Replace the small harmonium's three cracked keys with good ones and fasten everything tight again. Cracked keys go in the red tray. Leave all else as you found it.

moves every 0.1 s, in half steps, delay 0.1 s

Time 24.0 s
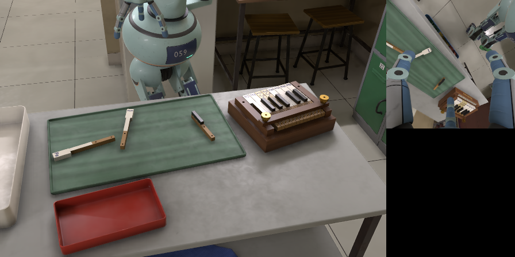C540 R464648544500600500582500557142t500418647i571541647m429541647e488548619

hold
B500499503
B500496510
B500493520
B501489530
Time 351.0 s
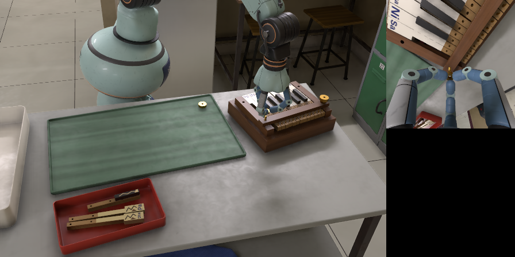C540 R556683484500600500543500410011t500485632i511506632m489507633e511579546

R500520502
R500520502
R500514500
hold
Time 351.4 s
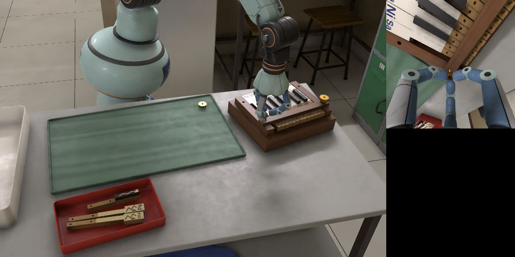C540 R556686484500600500543500410011t500485632i511506632m489507633e512580546

hold
hold
R500506500
R500512500
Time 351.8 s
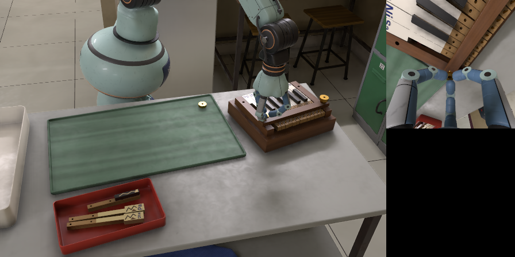C540 R556687484500600500543500410011t500485632i511506632m489507633e512580546

R500514500
R500512500
hold
Rt500504497i498496498m503496497
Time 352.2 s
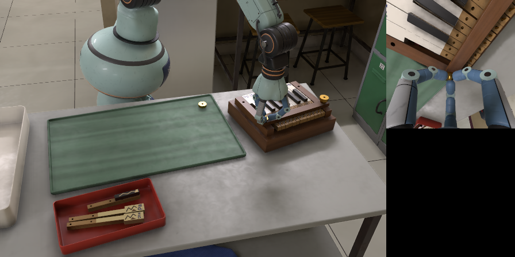C540 R556690484500600500543500410011t500485632i511506632m489507633e512581545

hold
hold
Rt500502499i498499499m502498499
Rt500500501i499501500m501501500
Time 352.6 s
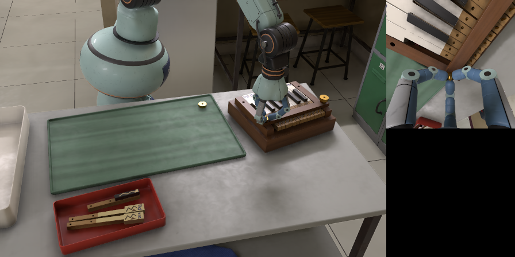C540 R556690484500600500543500410011t500485632i512505633m488506633e512581545

Rt500497501i501502500m499502500
Rt500495500i503503500m497503500
Rt500495500i506504500m494504500
hold
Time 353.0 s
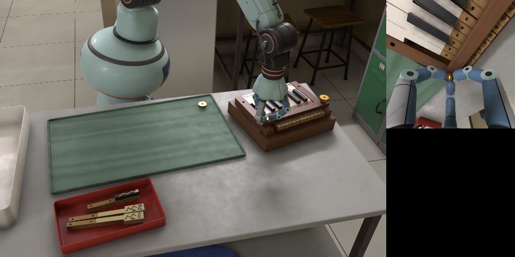C540 R556690484500600500543500410019t500481633i514508633m485508633e512581545

Rm497502500
hold
hold
Ri500501500
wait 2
R500490500500492500500t500494500i505503500m495503500
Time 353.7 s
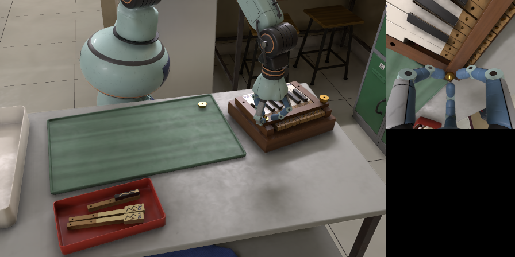C540 R556690484500600500543500410025t500480633i517510633m482510633e512581545

R500478500500484500500
R498470502500478500500
R493468507500474502500
R479476519500472502500
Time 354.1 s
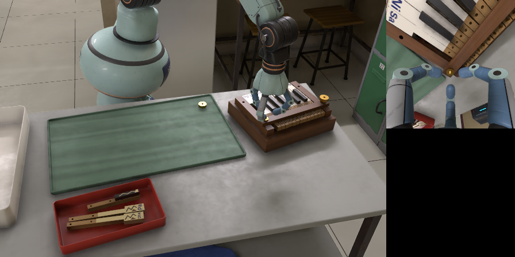C540 R555684485500600500557500418036t500474633i522513633m478513633e511578547

R465486534500470500500
R454498544500470500500
R449506549500468500500
R448512553500466500500
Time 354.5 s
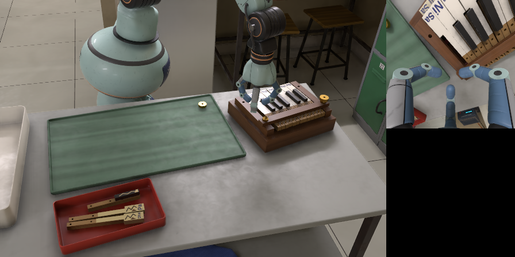C540 R547683492500600499573499431036t500474633i522513633m477513633e507572552

R448514553502466500500
R446514555502466502500
R446514553500466502500
R446516553500466500500
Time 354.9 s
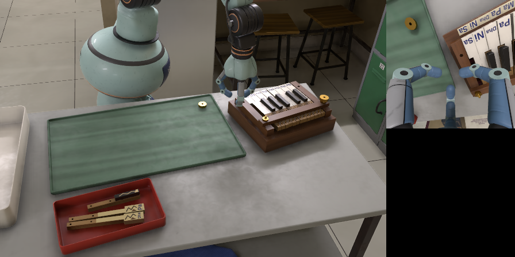C540 R534686506500600500590500456036t500474633i522513633m477513633e501563560

R446516553502466500500
R444518553502466502500
R446522553500466502500
R449528551500466500500
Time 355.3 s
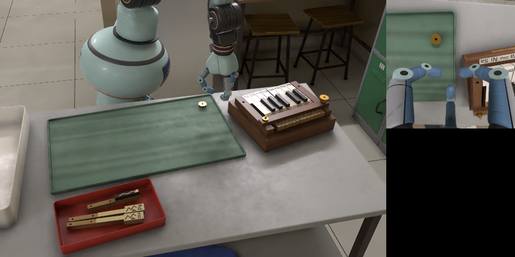C540 R524689516500600500597500477036t500474633i522513633m477513633e498559564

R451534550500466500500
R453536546500466500500
R456534544502468502500
R465528534502476502500
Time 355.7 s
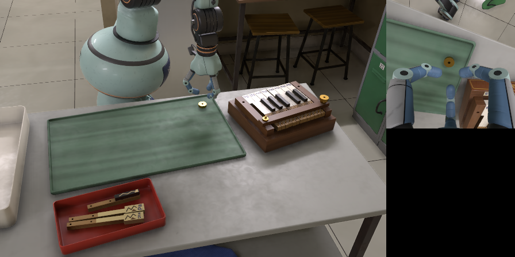C540 R513697527501600500600499503036t500474633i522513633m477513633e496557566

R474522525500482500500
R486510512500490500500
R495502503
hold
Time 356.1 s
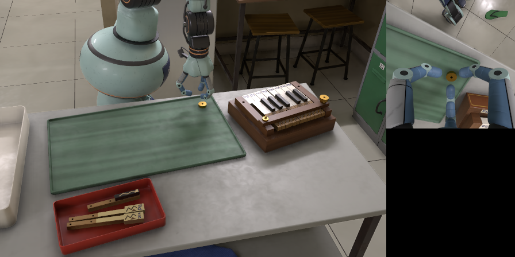C540 R508700531500600500599500514036t500474633i522513633m477513633e496558565

hold
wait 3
R511512491
R521524483
R521528481
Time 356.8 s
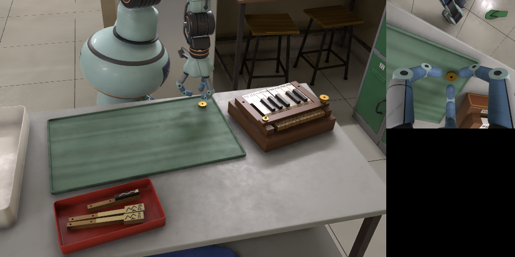C540 R509701531500600500599500514036t500474633i522513633m477513633e497559564

R514526484500498500500
R507524493
R502520498
R500516500
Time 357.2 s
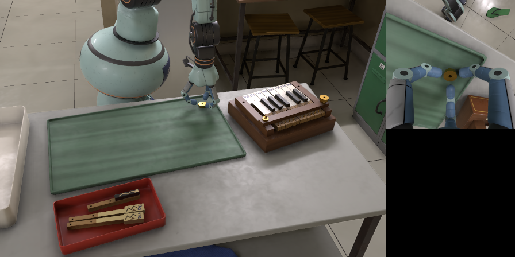C540 R512708527500600500599500515036t500474633i522513633m477513633e502564558

R500512500
hold
hold
hold
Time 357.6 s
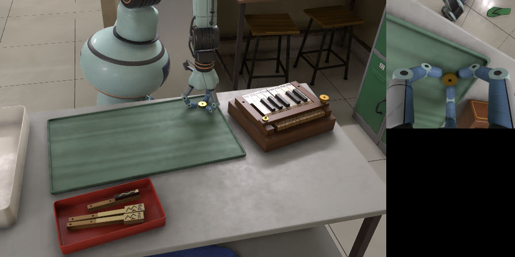C540 R513710527500600500599500515036t500474633i522513633m477513633e503565556

Rt500506500i495497500m505497500
hold
Rt500505500
Rt500503500i495497500m505497500
Rt500503500i495497500m505497500
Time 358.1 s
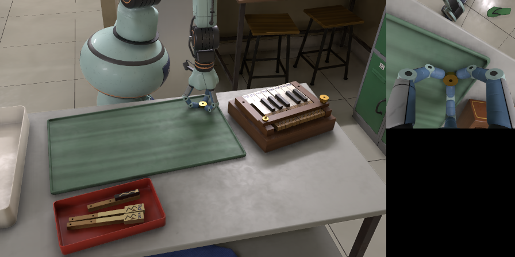C540 R512710527500600500599500515025t500479633i517510633m482510633e503565557

Rt500498499i499499499m501500499
Rt500500498i497498497m503499497
Rt500503497i494497495m506497495
Rm505497497
Rt500502500i497499499m503498499
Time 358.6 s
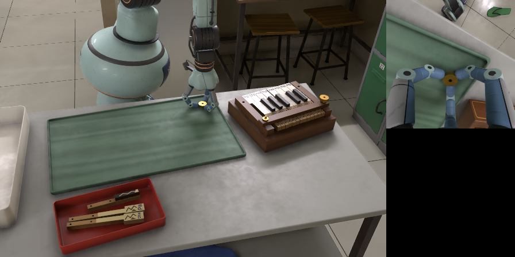C540 R512710527500600500599500515023t500479632i516509632m483509632e503565557

Ri497499499
hold
Rt500502499
R500496500500496500500
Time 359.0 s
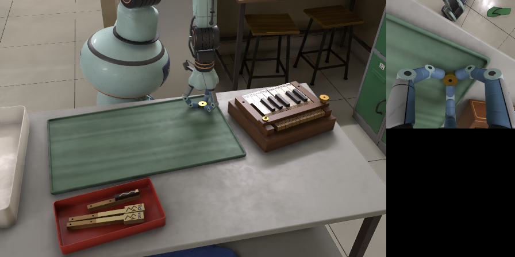C540 R512710527500600500599500515023t500479632i516509632m483509633e503565557

R500488500500488500500
R500478500500480500500
R500472498500472500500
R505466495500466500500
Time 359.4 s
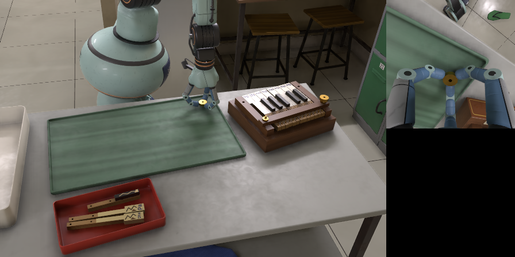C540 R513707527500600500597500523023t500479632i516509632m483509633e501564558

R512462489500464500500
R516460484500464500500
R523458477500462500500
R528462474500462500500
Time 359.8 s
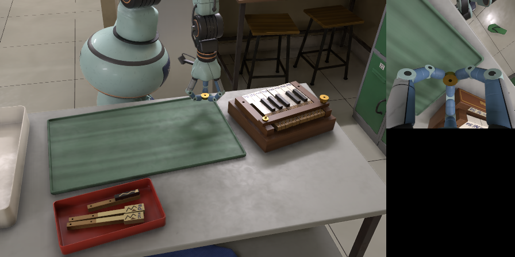C540 R515698524500600500586500552023t500479632i516509632m483509633e497559564

R530466470500464500500
R533470466500464500500m504498498
R535476466500464500500i496498497m504497497
R537482465500462500500
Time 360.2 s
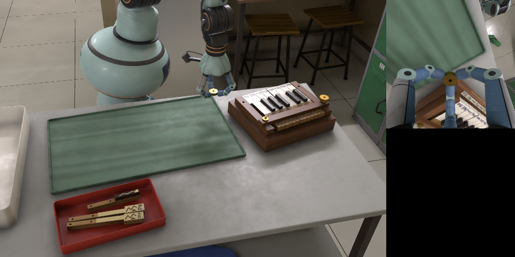C540 R522691518500600500568500574023t500479632i516509632m483509633e498559564

R537486463500464500500t500503498
R537486463500464500500i496498498
R537488463500464500500
R538488461498464500500m505498497
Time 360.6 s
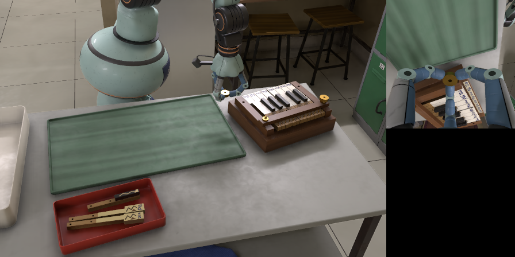C540 R530688509499600500544500590022t500480632i516509632m483508632e501562561

R540486461498464498500
R539486463500464498500
R537488463500464500500
R537488463500464500500
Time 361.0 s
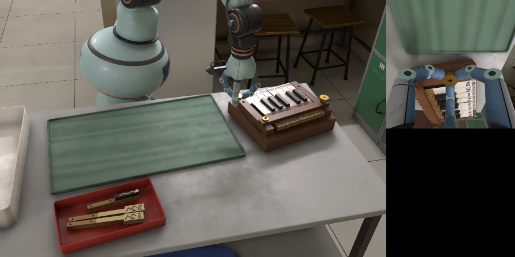C540 R538685502500600500521500598022t500480632i516509632m484508632e503565558

R537488463500462500500
R537488463498462500500
R540492461498464498500
R542494459500464498500
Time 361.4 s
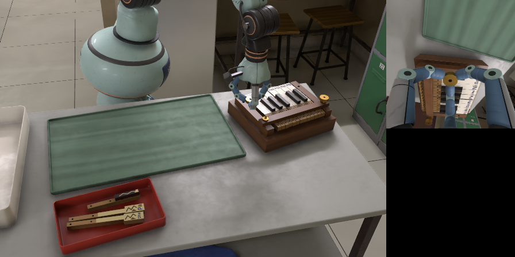C540 R546682494499600500493500600022t500480632i516509632m484509632e506570553

R540498461500464500500
R530504470500468500500
R519512482500474500500
R507512491498480500500
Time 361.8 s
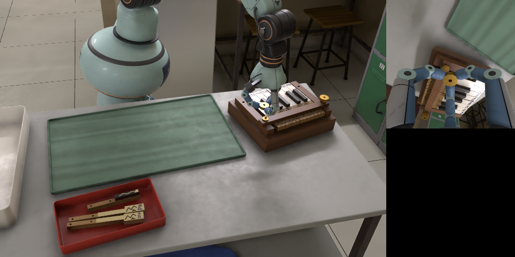C540 R555683485500600501464499593022t500480632i516509632m484508632e511578547

hold
R500500500
hold
hold
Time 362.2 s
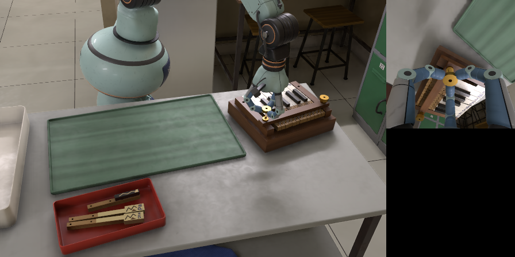C540 R555684484500600500458500591022t500480632i516509632m484509632e511578547

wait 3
R500510500
R500520498
R502522498
R502514500
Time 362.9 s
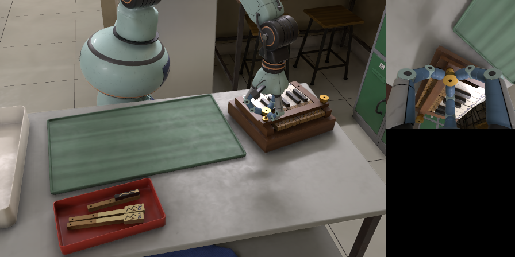C540 R556687484500600500458500591022t500480632i516509632m484509632e512580546

R500508500
hold
Ri496497498
hold
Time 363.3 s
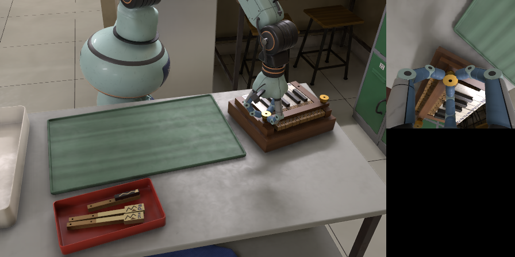C540 R556688484500600500458500591022t500480632i516509632m484509632e512581545

hold
R500502500
R500504500
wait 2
R500502500500516500500
R500502500500538498500
R500502500500568498500
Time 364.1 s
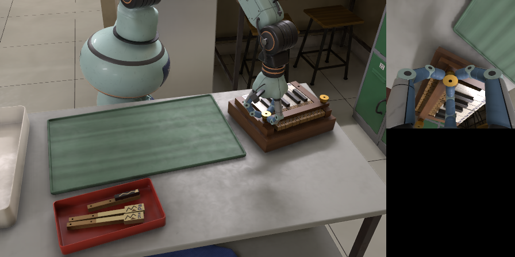C540 R556688484500600499467500594022t500480632i517508632m484509632e512580546

R500502500502594500500
R500502500502606500500
R500502500500608500500
R500502500500610500500
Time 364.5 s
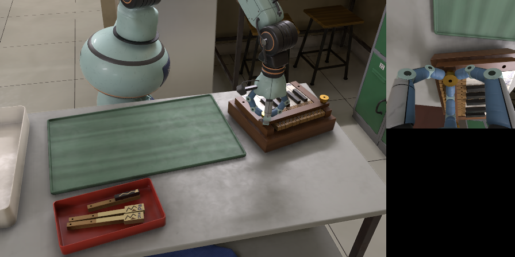C540 R556688484500600500526500597022t500480632i517508632m484509632e512581545

R500502500500606500500
R500502500500606500500
R500502500500608500500
R500502498500608500500m503497498
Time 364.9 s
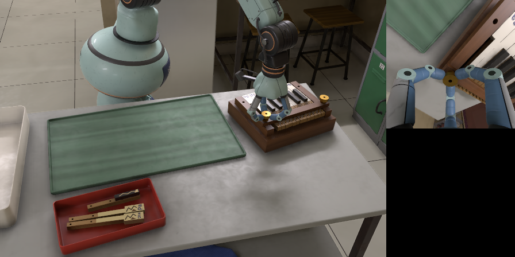C540 R556688484500600500593500537022t500480632i516508632m484509632e512581545

R500502498500608500500
R500502500500608498500
R500502500500608498500
R500502500500610500500
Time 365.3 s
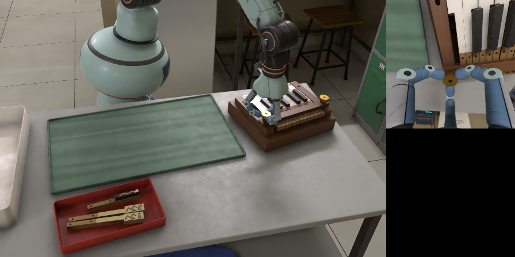C540 R556688484500600500590500457022t500480631i516508632m483509632e512581545

R500502500500608500500
R500502500500608500500
R498502500500606500500
R498502500500608498500
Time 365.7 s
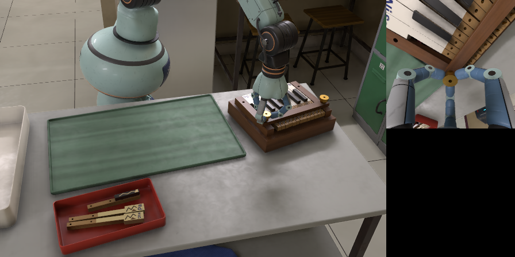C540 R556689484500600500530500405022t500480631i516508632m483509632e512581545

R500502500500608498500
R500502500500606500500
R500502500500608500500
R500502500500608500500
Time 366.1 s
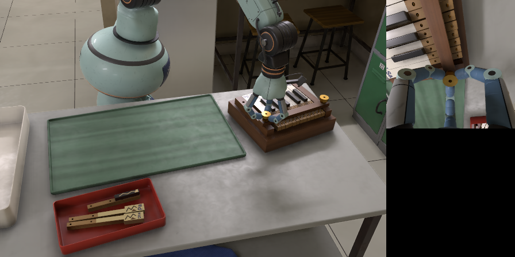C540 R556689484500600500450500413022t500480631i516508632m483509632e512581545

R500500500500608500500
R500502500500608500500
R500502500500606500500
R500500500500608500500
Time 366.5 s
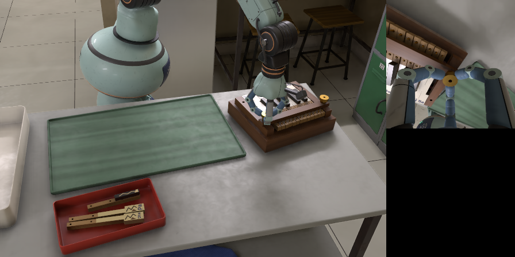C540 R556689484500600500405500468022t500480631i516508632m483509632e512581545

R500500500500608500500
R500502500500606500500i495498497
R500502500500600500500
R500500500500564500500
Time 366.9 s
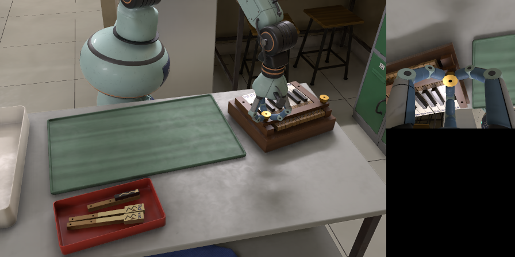C540 R556689484500600500411500546022t500480632i516508632m483509632e512581545

R500500500500522500500
hold
hold
Rt500501500i498499499m502499499
R500502500500496500500t500501500i499500500m501500500
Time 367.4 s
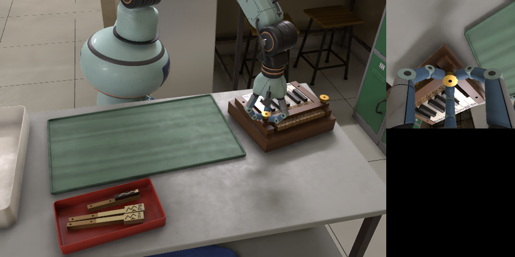C540 R556689484500600500428500570022t500480632i516508632m483508632e512581545

R500502500500492500500t500498500i502501500m498501500
R500502500500484500500t500497500i502501500m498501500
R500502500500450500500m498501500
R500500500500416500500
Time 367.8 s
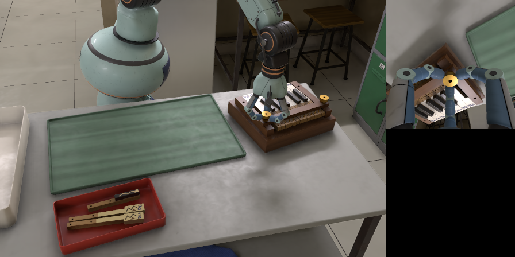C540 R556689484500600500424500565026t500478632i517509632m482509632e512581545

R500500500500400500500
R500500498500398500500
R500500498500398500500t500501500
R500500500500398500500i502501500m500501500
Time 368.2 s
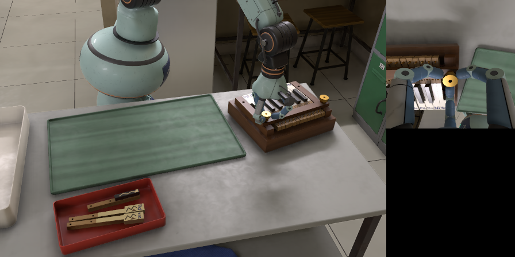C540 R556689484500600500400500500028t500477632i518510632m480510632e512581545

R500500500500398500500t500500501m499501500
R500498500500398500500
R500500500500400500500i501501501m499501501
R500500500500398500500
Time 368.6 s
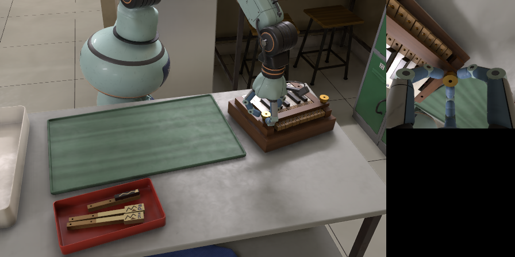C540 R556689484500600500436500423030t500477633i520511632m480511632e512581545

R500500500500398500500
R502500498500396500500
R502500498500398500500
R500500500500398500500
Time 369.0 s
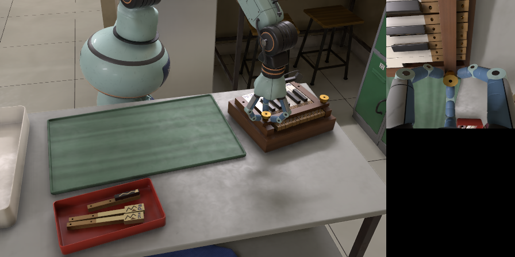C540 R556689484500600500498500400031t500477633i520511633m479511633e512581545

R500500500500400500500
R500500500500400500500
R500500500500400500500
R500500500500398500500
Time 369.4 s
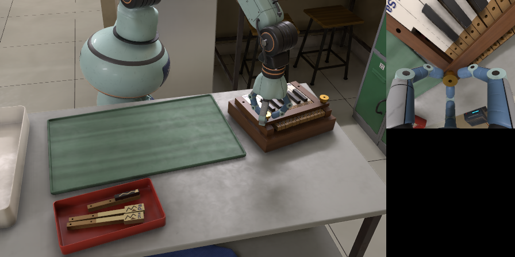C540 R556689484500600500569500428031t500477633i520511633m479511633e512581545

R500500502500398500500
R500500502500398500500
R502500500500398500500
R500500500500398502500
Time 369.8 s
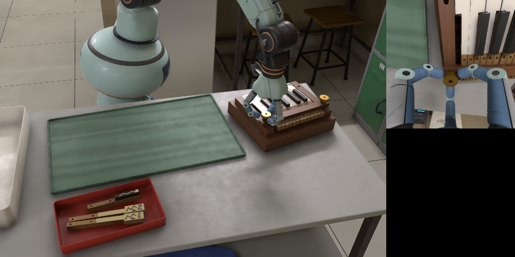C540 R556689484500600500600500507031t500477633i520511633m479511633e512581545

R500500500500398500500
R500500500500400500500
R500500500498400500500
R500500502500398500500
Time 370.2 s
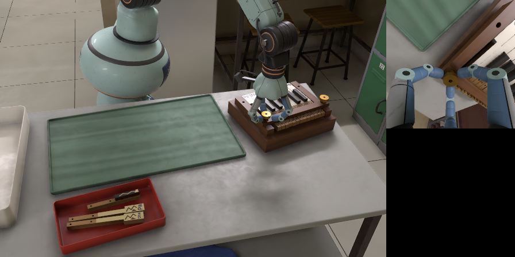C540 R556689484500600500573500568031t500477633i520511633m479511633e512581545

R500500502500398500500
R498500500500398500500
R498500500500398500500
R500500500500406500500
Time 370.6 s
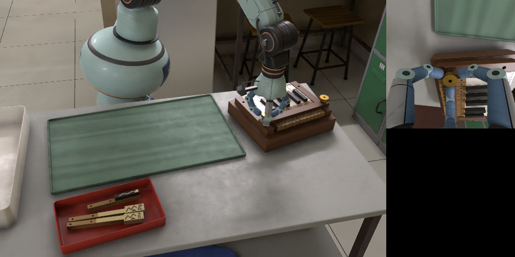C540 R556689484500600500495500600031t500477633i520511633m479511633e512581545

R500500500500440500500
R500500500500480500500
hold
hold
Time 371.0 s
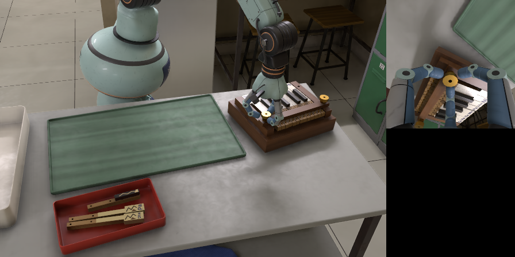C540 R556689484500600500460500592031t500477633i520511633m479511633e512581545

Rt500506500i495498500m505498500
R500500500500504500500
R500500500500508500500i495497500m505498500
R500500500500518500500t500499500i499499500m505497500
R500500500500550500500t500501498i497498498m503498498
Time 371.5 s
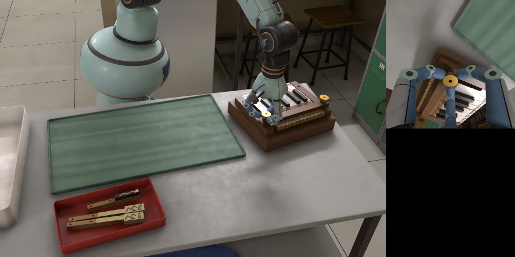C540 R556689484500600500463500593023t500481633i517510633m483510633e512581545

R500502500500584500500t500503497i494497496m505496496
R500502500500600500500t500505497
R500500500500602500500t500504498
R500498500500600500500
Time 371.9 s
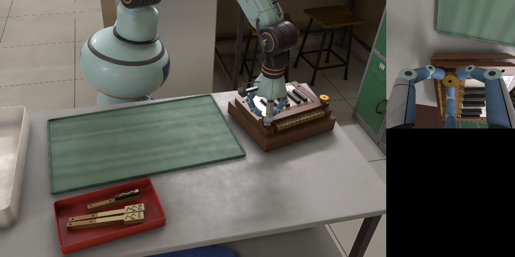C540 R556689484500600500527500596022t500480632i516509633m484509633e512581545

R500500500500600500500
R500500498500602500500
R500500498500602500500
R500500500500604500500
